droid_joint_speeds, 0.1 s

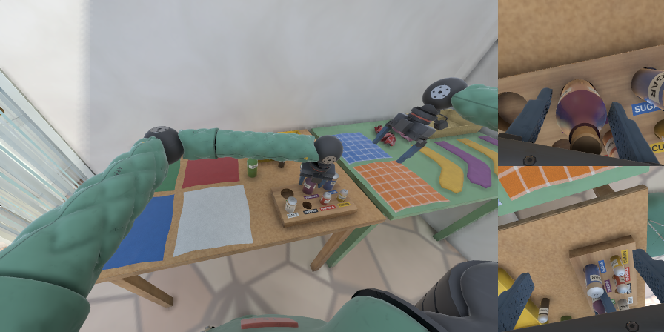R joints 77 100 -74 114 109 -87 -72, 522 -638 213, 2 29 -96, -100 5 0, 110. L joints 82 -6 -93 101 -111 88 -98, 533 -364 78, 19 -9 -98, -42 -91 0, 63. Torso joints 626. Base. Head -12 42. Camera 141 -27 591, 72 -15 -68, -21 -98 -1

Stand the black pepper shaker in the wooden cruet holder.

[0.00, 0.00, 0.00, 0.00, 0.00, 0.00, 0.00, 0.00, 0.03, 0.00, 0.03, 0.03, 0.04, 0.03, 0.02, 0.43, 0.000, 0.000, 0.000, 0.00, 0.00, 0.00]
